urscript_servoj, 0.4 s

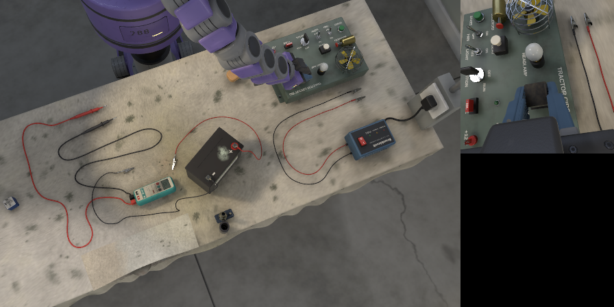R joints -54 17 31 23 15 10 -108, 426 430 86, -13 66 -74, 99 14 -5, 28. Torso joints 200. Camera 907 9 1303, -24 11 -97, 27 96 4
servoj([-0.9477, 0.2892, 0.5338, 0.3978, 0.2679, 0.1705, -1.8933])
rq_move(180)
set_torso([0.200])

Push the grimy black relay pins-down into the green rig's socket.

servoj([-0.9606, 0.3021, 0.5371, 0.3920, 0.3221, 0.1726, -1.9513])
rq_move(254)
set_torso([0.201])
